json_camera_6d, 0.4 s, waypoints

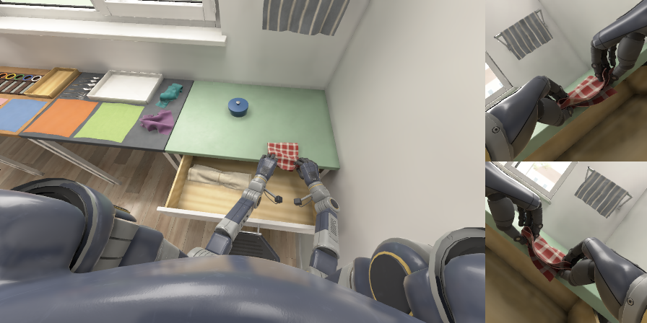R 264 19 792, -16 -28 95, -15 -94 -30, 2, tips 15 38 125, 21 55 126, 4 54 125, -13 54 121, -28 55 109. L 152 6 798, 33 -23 92, -31 89 33, 4, tips 16 -39 123, 21 -58 125, 4 -58 125, -13 -57 122, -28 -59 109. Base. Head 7 60. Camera 1506, 0 -50 -87
{"right": {"position": [0.264, 0.019, 0.792], "rotation": [-0.976, 0.190, -0.108, -0.150, -0.942, -0.301], "gripper": 0.002, "thumb": [0.015, 0.038, 0.125], "index": [0.021, 0.055, 0.126], "middle": [0.004, 0.054, 0.125], "ring": [-0.013, 0.054, 0.121], "little": [-0.028, 0.055, 0.109]}, "left": {"position": [0.152, 0.006, 0.798], "rotation": [0.892, 0.392, -0.226, -0.309, 0.892, 0.331], "gripper": 0.004, "thumb": [0.016, -0.039, 0.123], "index": [0.021, -0.058, 0.125], "middle": [0.004, -0.058, 0.125], "ring": [-0.013, -0.057, 0.122], "little": [-0.028, -0.059, 0.109]}, "base": [0.000, 0.000, 0.000], "head": [0.119, 1.049]}

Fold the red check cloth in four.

{"right": {"position": [0.264, 0.016, 0.795], "rotation": [-0.974, 0.197, -0.111, -0.149, -0.929, -0.340], "gripper": 0.020, "thumb": [0.015, 0.027, 0.124], "index": [0.021, 0.066, 0.125], "middle": [0.004, 0.067, 0.125], "ring": [-0.013, 0.066, 0.121], "little": [-0.028, 0.068, 0.109]}, "left": {"position": [0.154, 0.002, 0.803], "rotation": [0.892, 0.391, -0.228, -0.293, 0.883, 0.366], "gripper": 0.024, "thumb": [0.015, -0.026, 0.124], "index": [0.021, -0.068, 0.125], "middle": [0.004, -0.068, 0.125], "ring": [-0.013, -0.068, 0.122], "little": [-0.028, -0.070, 0.109]}, "base": [0.001, 0.000, 0.000], "head": [0.108, 1.045]}
